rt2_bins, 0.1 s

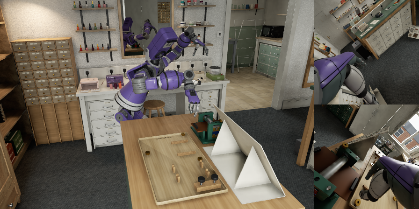R 486 -453 1008, -8 -6 -99, 54 -84 1, 20, tips 15 22 124, 15 72 126, 6 43 74, -10 40 66. L 402 381 1205, 0 0 -100, -94 -34 0, 96, tips 15 12 123, 21 -106 124, 4 -106 125, -13 -107 122. Base. Camera 679 -1718 1580, -29 88 -37, 95 30 -2

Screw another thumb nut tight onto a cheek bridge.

0 110 122 123 126 131 134 200 128 128 128 128 128 128 128 128 128 128 128 128 128 128 128 128 128 128 0 128 128 128 128 128 128 128 128 128 128 128 128 128 128 128
